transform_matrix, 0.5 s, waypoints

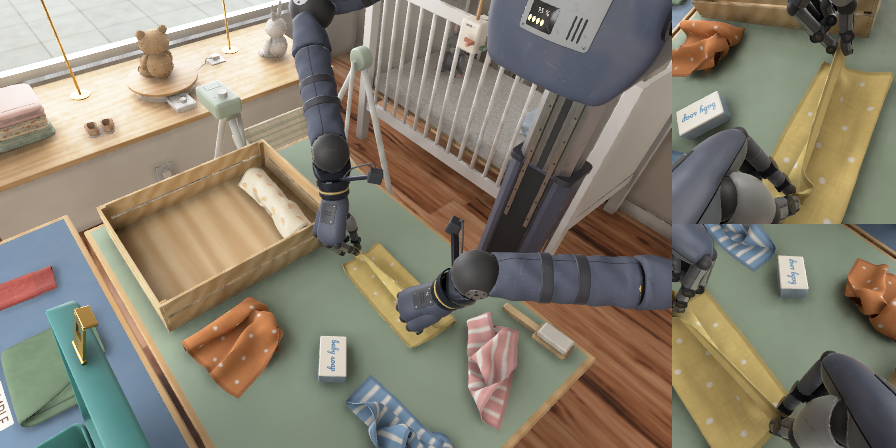R 405 -121 853, -46 19 -87, 86 34 -38, 0, tips 14 40 125, 17 51 126, 6 45 63, -10 43 56, -22 42 51. L 405 77 846, -41 3 -91, -69 64 33, 0, tips 14 -38 125, 17 -51 126, 6 -45 63, -10 -43 56, -22 -42 51. Base. Camera 872 328 1604, -46 -51 -72, -76 65 3
right matrix: -0.228 0.858 -0.461 0.405 0.920 0.345 0.186 -0.121 0.318 -0.381 -0.868 0.853; gripper: 0.000; thumb: 0.014 0.040 0.125; index: 0.017 0.051 0.126; middle: 0.006 0.045 0.063; ring: -0.010 0.043 0.056; little: -0.022 0.042 0.051
left matrix: -0.596 -0.688 -0.414 0.405 -0.765 0.644 0.030 0.077 0.246 0.334 -0.910 0.846; gripper: 0.000; thumb: 0.014 -0.038 0.125; index: 0.017 -0.051 0.126; middle: 0.006 -0.045 0.063; ring: -0.010 -0.043 0.056; little: -0.022 -0.042 0.051
base: 0.000 0.000 0.000

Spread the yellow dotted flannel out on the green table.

right matrix: -0.180 0.800 -0.573 0.424 0.917 0.347 0.196 -0.121 0.355 -0.490 -0.796 0.826; thumb: 0.017 0.060 0.118; index: 0.020 0.033 0.118; little: -0.021 0.041 0.052
left matrix: -0.558 -0.636 -0.533 0.419 -0.767 0.640 0.039 0.077 0.316 0.430 -0.845 0.826; thumb: 0.017 -0.057 0.118; index: 0.020 -0.032 0.118; ring: -0.010 -0.044 0.055; little: -0.021 -0.041 0.051
